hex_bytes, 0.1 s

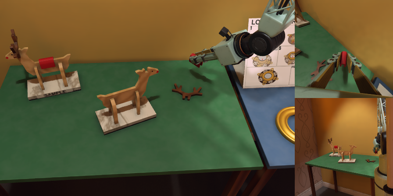R 226 733 922, -49 67 56, 71 -6 70, 26. Camera 856, 1 73 68, 100 -1 0

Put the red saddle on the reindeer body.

8E573281D87584B768FFF
